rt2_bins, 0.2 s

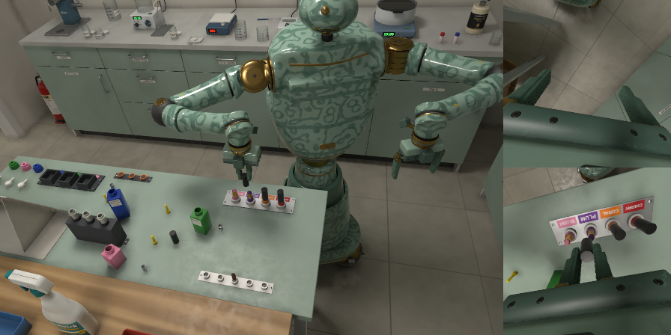R 306 -322 132, -1 0 -100, 35 94 -1, 20. L 399 198 132, 0 0 -100, 0 100 0, 110. Base. Camera 1125 -323 952, -72 2 -69, 12 99 -9

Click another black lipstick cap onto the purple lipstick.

0 130 132 121 128 128 128 255 128 128 128 128 128 128 0 128 128 128
